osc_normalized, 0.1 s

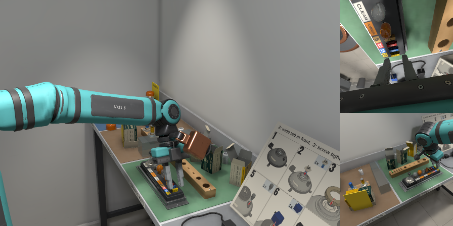R 531 139 62, 8 -42 -91, 98 19 -1, 26. Camera 287 -698 636, 24 90 -36, 97 -25 2

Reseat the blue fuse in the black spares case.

[0.000, -0.009, 0.010, 0.000, 0.000, 0.000, 0.52]
